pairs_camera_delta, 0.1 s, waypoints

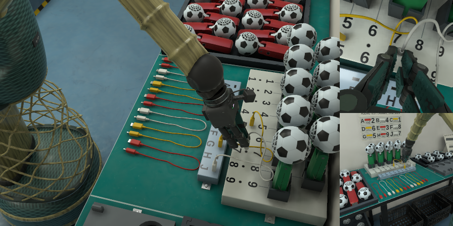R 180 69 1009, 44 70 57, -27 71 -65, 11. Camera 889, -5 -69 -73

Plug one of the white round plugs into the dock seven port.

position x=+3 y=+1 z=+11 grip=-5
